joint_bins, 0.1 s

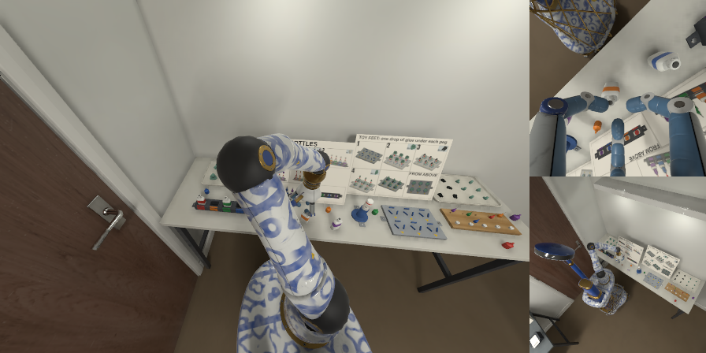R joints -45 37 -78 128 47 54 -64, 386 -108 887, 0 1 -100, 100 3 0, 27, tips 0 -22 132, 18 11 132, -19 11 132. Torso joints 484. Base. Camera 18 135 1509, 67 -14 -73, -20 -98 0

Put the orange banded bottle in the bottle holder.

132 128 130 129 129 127 126 48 128 128 128 128 128 128 128 128 128 128 128 128 128
